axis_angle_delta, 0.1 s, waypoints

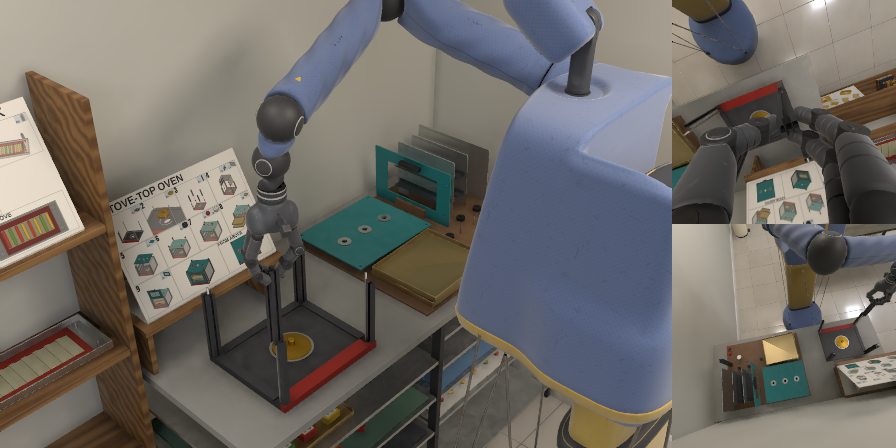R 544 296 391, 2 4 -100, 41 91 5, 10, tips 0 -16 175, 15 21 178, -15 12 176. Base. Camera -581 1253 1440, 59 -60 -54, -72 -69 -2

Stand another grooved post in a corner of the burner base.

position: 0.1 0.1 -5.5; rotation: 0.85 -0.48 -0.21 0.1; gripper: 0.0; thumb: 0.0 2.7 -1.4; index: 0.0 -3.1 -1.6; middle: 0.0 -1.4 -0.6
base: 0.0 0.0 0.0
